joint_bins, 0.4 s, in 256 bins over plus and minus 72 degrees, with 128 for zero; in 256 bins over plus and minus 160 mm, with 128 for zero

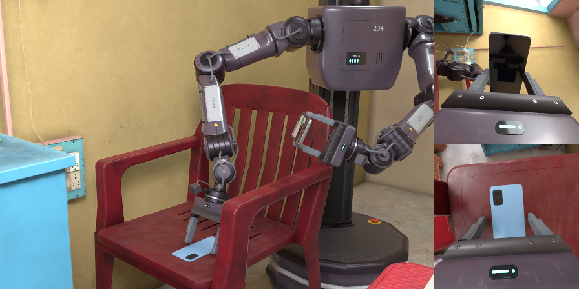R joints 14 72 -57 78 -27 -27 132, 391 -571 435, 26 -34 -91, -80 -61 0, 94. L joints 48 -10 -72 44 -18 59 124, 449 -308 766, -21 -91 37, 2 37 93, 75. Torso joints 499. Camera 1723 -756 1056, -96 16 -24, 17 99 0

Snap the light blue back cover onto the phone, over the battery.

128 128 128 128 128 128 128 183 128 128 128 128 128 128 128 151 128
